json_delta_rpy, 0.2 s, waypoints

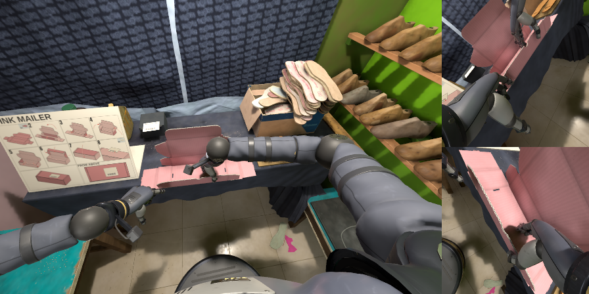R 463 -36 783, -25 -16 -95, 87 40 -29, 63, tips 17 29 122, 21 105 124, 2 109 124, -12 107 122, -28 104 102. L 385 187 784, 9 -6 -99, -84 54 -11, 72, tips 15 12 123, 16 -106 124, 6 -43 74, -10 -40 66, -21 -39 60. Base. Head -10 50. Camera 124 -13 1376, 63 -11 -76, -17 -98 0

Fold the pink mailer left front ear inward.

{"right": {"position": {"x": -5.5, "y": -2.6, "z": -10.8}, "rotation": {"roll": -0.9, "pitch": 3.2, "yaw": 0.3}, "grip": 0.70, "thumb": {"thumb_x": 0.5, "thumb_y": -3.1, "thumb_z": -4.0}, "index": {"index_x": 0.0, "index_y": 0.6, "index_z": 0.0}, "middle": {"middle_x": 2.1, "middle_y": -0.4, "middle_z": 0.4}, "ring": {"ring_x": -0.1, "ring_y": 0.0, "ring_z": 0.0}, "little": {"little_x": 0.2, "little_y": -0.3, "little_z": -0.3}}, "left": {"position": {"x": 1.2, "y": -0.1, "z": -0.7}, "rotation": {"roll": 0.0, "pitch": 0.1, "yaw": 0.0}, "thumb": {"thumb_x": 0.1, "thumb_y": 0.1, "thumb_z": 0.0}, "index": {"index_x": 0.3, "index_y": -0.1, "index_z": 0.4}, "middle": {"middle_x": 0.1, "middle_y": 0.3, "middle_z": 0.1}, "ring": {"ring_x": -0.1, "ring_y": -0.1, "ring_z": 0.0}, "little": {"little_x": 0.6, "little_y": 0.0, "little_z": 0.3}}}
